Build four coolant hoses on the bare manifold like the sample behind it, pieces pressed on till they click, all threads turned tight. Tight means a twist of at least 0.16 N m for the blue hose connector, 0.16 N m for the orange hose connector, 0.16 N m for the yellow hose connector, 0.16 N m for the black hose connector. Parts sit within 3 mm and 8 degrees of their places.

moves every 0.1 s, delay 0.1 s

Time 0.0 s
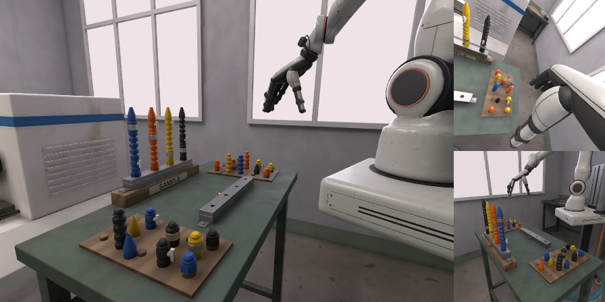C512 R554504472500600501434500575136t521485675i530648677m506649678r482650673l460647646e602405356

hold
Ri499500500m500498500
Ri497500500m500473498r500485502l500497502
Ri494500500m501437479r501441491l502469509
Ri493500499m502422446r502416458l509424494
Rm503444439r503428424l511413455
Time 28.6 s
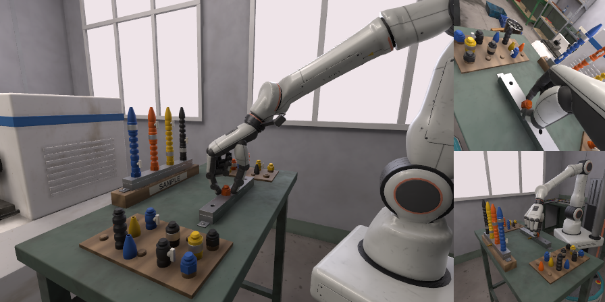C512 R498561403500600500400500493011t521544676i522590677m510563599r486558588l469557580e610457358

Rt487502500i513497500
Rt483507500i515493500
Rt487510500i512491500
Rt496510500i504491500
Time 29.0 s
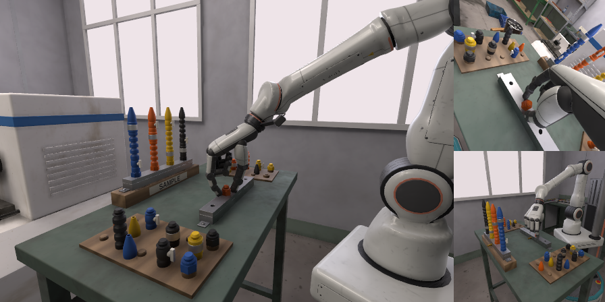C512 R498561403500600500400500493008t506546676i537588677m510563599r486558588l469557580e610457358

Rt505512499i497489498
Rt510513498i493487496
Rt512508499i495491497
Ri495492497
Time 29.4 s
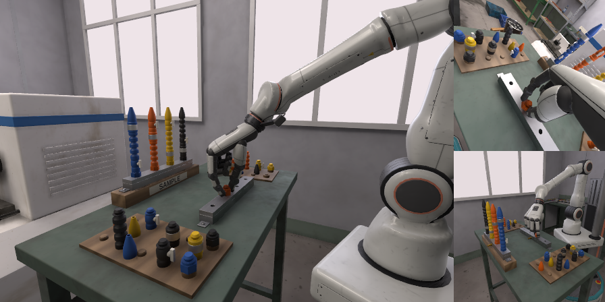C512 R498561403500600500400500493000t505554676i537581677m510563599r486558588l469557580e610457358

Rt512507499i495492497
Rt513508498i494492497
Rt514509497i494492496
Rt514510496i493491496
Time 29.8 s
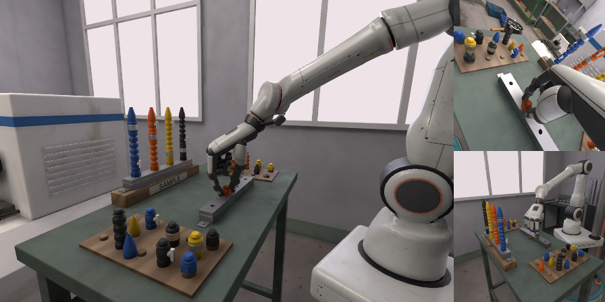C512 R498561403500600500400500493001t508551677i534583678m510563599r486558588l469557580e610457358

Rt514511496i493490496
Rt514513496i494488496
hold
Rt506500499i497501499
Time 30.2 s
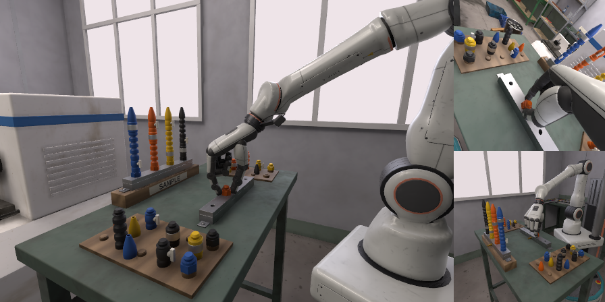C512 R498561403500600500400500493008t517546677i524588678m510563599r486558588l469557580e610457358

R501500500t503498499i498503499
Rt502496499i499504499
Rt497498500i504503500
Rt489501500i510500500
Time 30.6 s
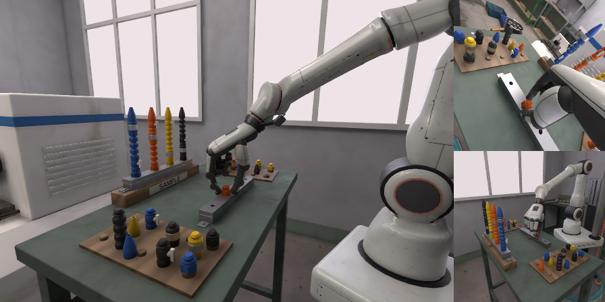C512 R498561403500600500400500493013t521543676i522591677m510563599r486558588l469557580e610457358

Rt484506500i515495500
Rt484509500i514492500
Rt492509500i507491500
Rt501511499i499490499
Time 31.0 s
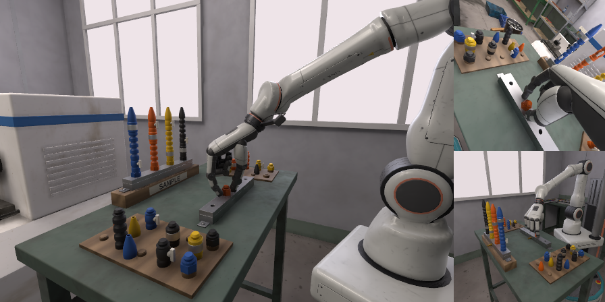C512 R498561403500600500400500493007t506547676i537588677m510563599r486558588l469557580e610457358

Rt509513498i494487497
Rt511513498i494488496
Rt512508499i496492497
Rt512507499i495492497
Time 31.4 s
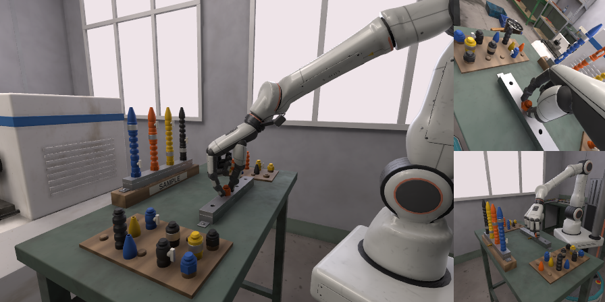C512 R498561403500600500400500493000t505554676i537581677m510563599r486558588l469557580e610457358

Rt513507498i494492496
Rt513508497i493492496
Rt514509497i493491496
Rt515511496i494490496
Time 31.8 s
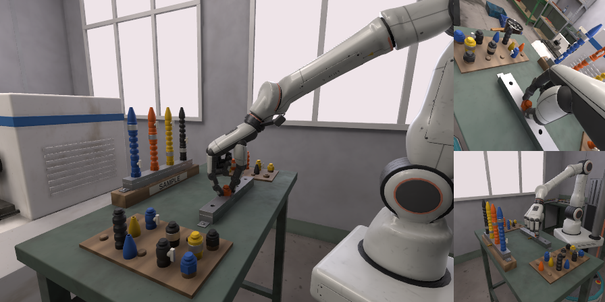C512 R498561403500600500400500493003t509550676i531585677m510563599r486558588l469557580e610457358

Rt514512496i494489496
Rt513514496
hold
Rt504499500i498502500
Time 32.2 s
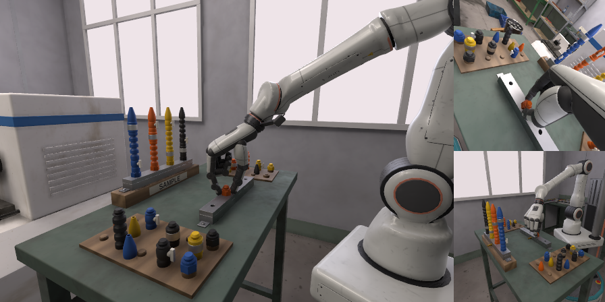C512 R498561404500600500400500493008t518546677i523588677m510563599r486558588l469557580e610457358

Rt503496500i499505500
Rt500497500i501504500
Rt493499500i507502500
Rt485504499i513497500
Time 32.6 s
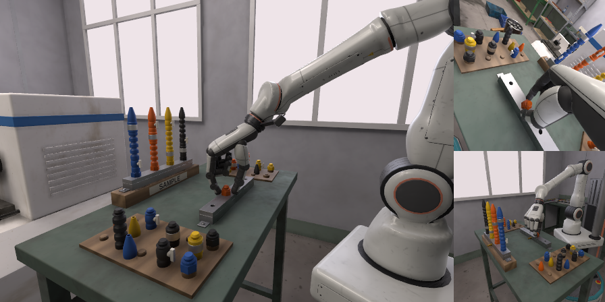C512 R498561403500600500400500493013t520543677i523592677m510563599r486558588l469557580e610457358

Rt483508499i515493500
Rt489509499i511491499
Rt497511499i503491499
Rt507512499i496488497
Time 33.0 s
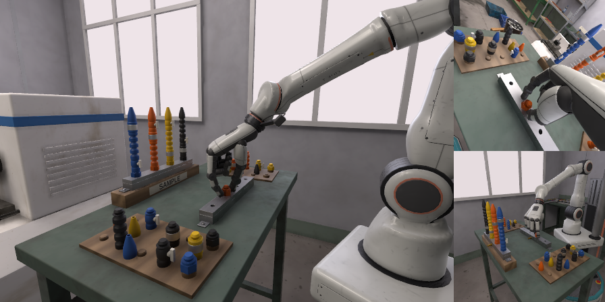C512 R498561403500600500400500493002t503550676i540584677m510563599r486558588l469557580e610457358

Rt510513499i493487497
Rt512508500i495492498
Ri495492497
Rt513508498i495492496
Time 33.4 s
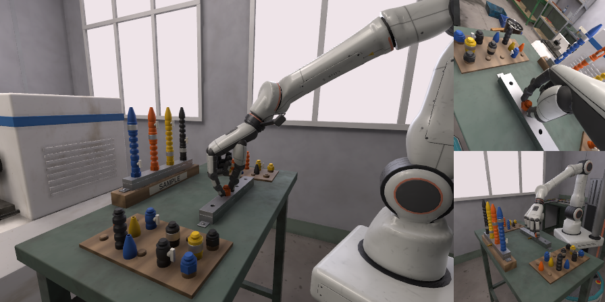C512 R498561403500600500400500493000t506553676i536581678m510563599r486558588l469557580e610457358

Rt513508497i494492496
Rt514509497i493491496
Rt514510496i493490496
Rt514512496i494489496
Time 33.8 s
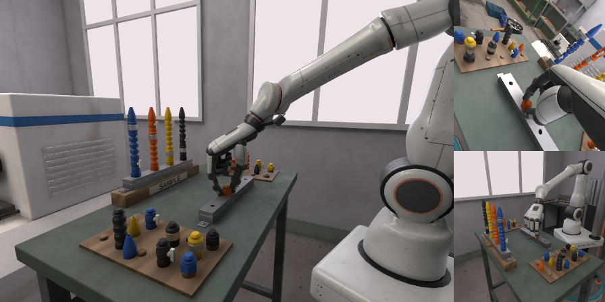C512 R498561403500600500400500493004t511549676i531585678m510563599r486558588l469557580e610457358

Rt513513496i495488496
Rt512514496
Rt505500499i497502499
Rt503497499i499504499
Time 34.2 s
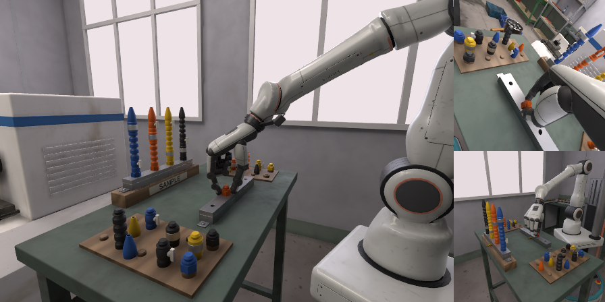C512 R498561404500600500400500493008t519545677i523588678m510563599r486558588l469557580e610457358

Rt501497499i500505499
Rt495498500i504502500
Rt488502500i511499500
Rt483506500i515494500
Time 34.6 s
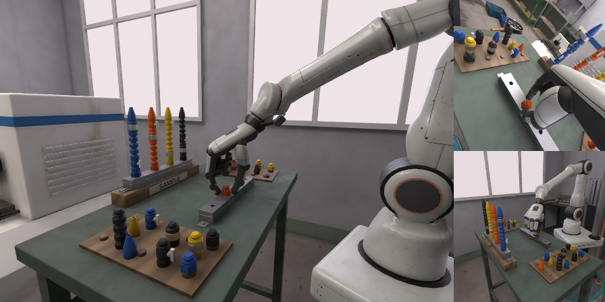C512 R498561403500600500400500493014t518542676i525592677m510563599r486558588l469557580e610457358

Rt486509500i514492500
Rt494510500i506491500
Rt504512499i498489498
Rt510514498i493487497
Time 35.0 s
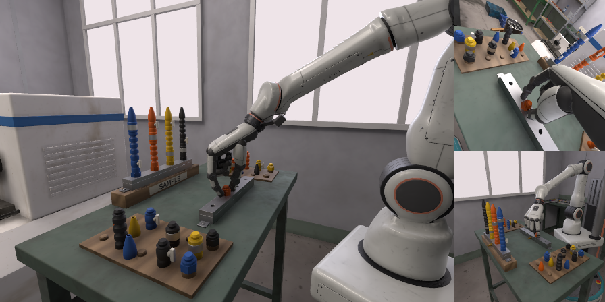C512 R498561403500600501400500493000t503552676i540583677m510563599r486558588l469557580e610457358

Rt512509499
Ri495492497
Rt512508499i495492497
Rt512508498i494492497
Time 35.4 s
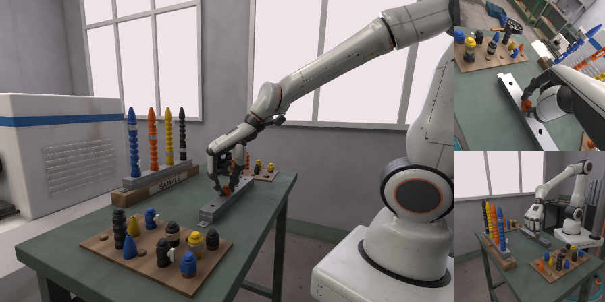C512 R498561403500600500400500493000t506552677i536582677m510563599r486558588l469557580e610457358

Rt514509497i494492496
Rt514510496i493491496
Rt514511496i493490496
Rt514512496i494489496
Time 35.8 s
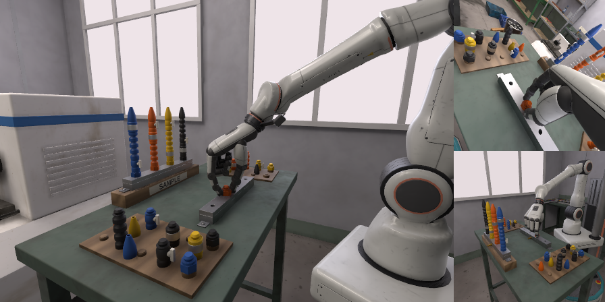C512 R498561403500600500400500493005t512548676i529586678m510563599r486558588l469557580e610457358

Ri496488496
Rt506501499i497501499
Rt503499499i498503500
Rt502497499i500505500
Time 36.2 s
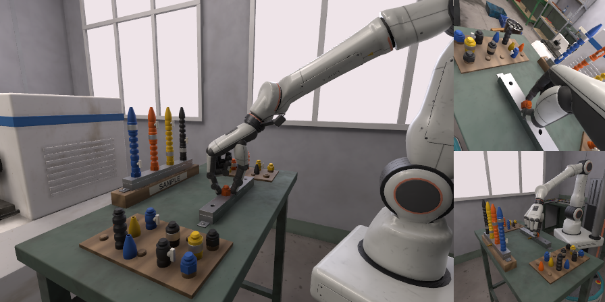C512 R498561404500600500400500493010t520545677i522589677m510563599r486558588l469557580e610457358

Rt498497500i503503500
Rt491500500i509501500
Rt485505500i514496500
Rt484509500i515492500
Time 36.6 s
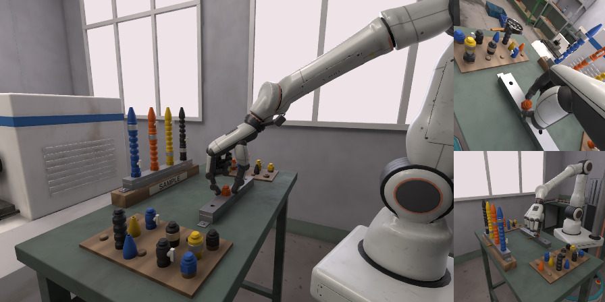C512 R498561403500600500400500493013t515543676i528592677m510563599r486558588l469557580e610457358

Rt490509500i509491500
Rt499511499i501490499
Rt508513498i495488497
Rt511513498i494487496
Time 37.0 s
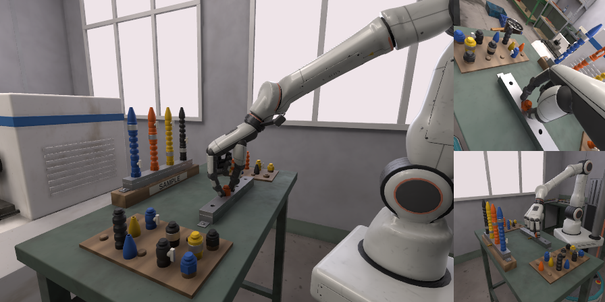C512 R498561403500600501400500493000t504553676i539581677m510563599r486558588l469557580e610457358

Rt512508499i495492497
Ri495492497
Rt513507498i494492496
Rt513508497i493492496
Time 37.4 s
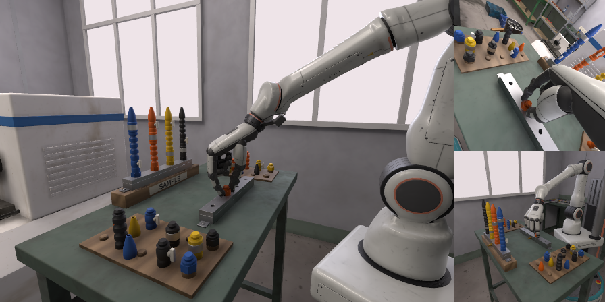C512 R498561404500600500400500493000t507552676i536582678m510563599r486558588l469557580e610457358

Rt514509497i493491496
Rt514510497i493490496
Rt514512496i494489496
Rt513513496i495488496
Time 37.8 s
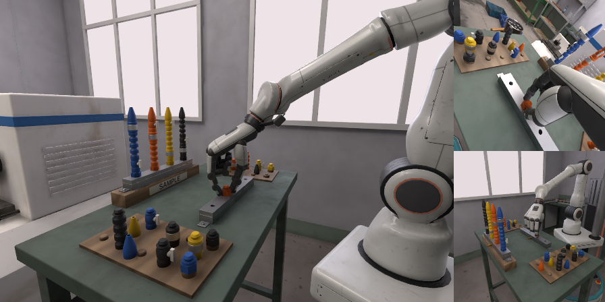C512 R498561403500600500400500493006t513547676i528587678m510563599r486558588l469557580e610457358

Rt511515496
Rt505500500i498502500
Rt503497499i499505499
Rt501497499i500505499
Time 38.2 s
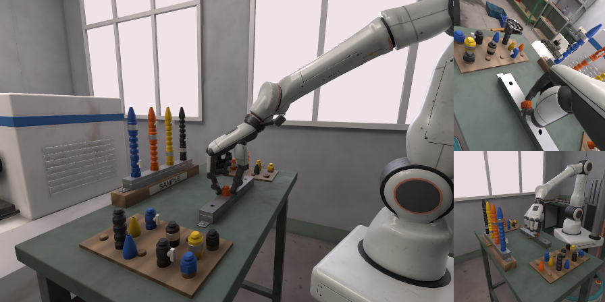C512 R498561404500600500400500493010t520545677i523589678m510563599r486558588l469557580e610457358

Rt494498499i505502499
Rt487502500i512498500
Rt483507500i515493500
Rt487510500i512491500
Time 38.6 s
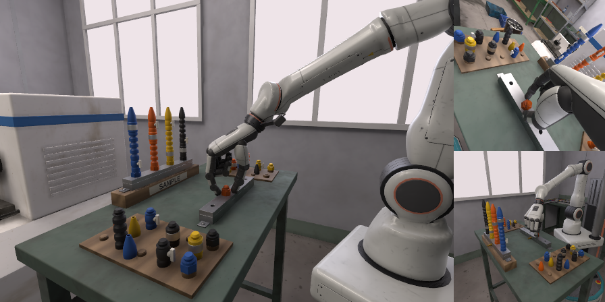C512 R498561403500600500400500493013t515543676i528592677m510563599r486558588l469557580e610457358

Rt495511500i504491500
Rt505512499i497489498
Rt511513498i494487497
Rt512508499i495491497
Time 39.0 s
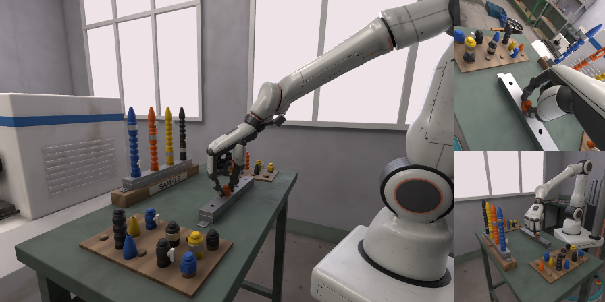C512 R498561403500600501400500493000t504554676i538581677m510563599r486558588l469557580e610457358

Rt512507499
Rt512507499i495492497
R501501500t513508498i494492497
Rt514509497i493492496
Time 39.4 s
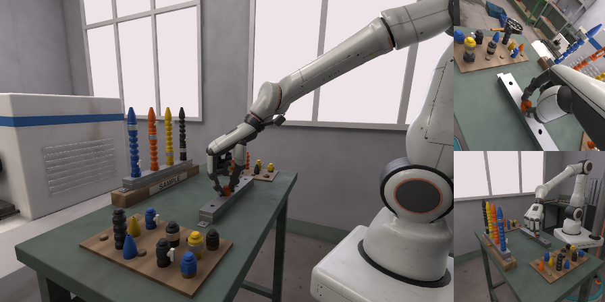C512 R498561404500600500400500493000t507552676i535582678m510563599r486558588l469557580e610457358

Rt515510497i493491496
Rt515511496i494490495
Rt514512496i494489496
Rt513514496
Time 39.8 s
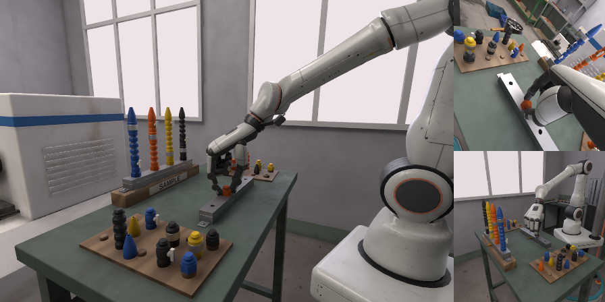C512 R498561404500600501400500493005t513548676i528587678m510563599r486558588l469557580e610457358

Rt506500500i496501500
Rt504498499i498504500
Rt502496499i499505500
Rt497498500i503503500
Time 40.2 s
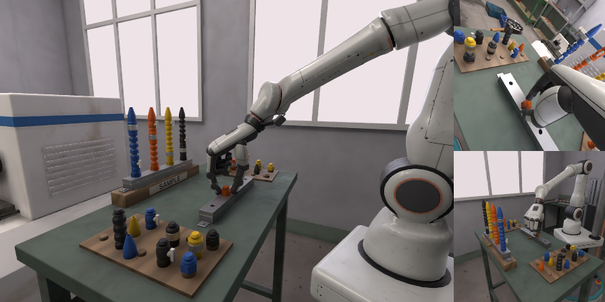C512 R498561403500600500400500493011t521544676i522590677m510563599r486558588l469557580e610457358

Rt490501500i510500500
Rt484506500i515496500
Rt485509500i515492500
Rt491510499i508491499
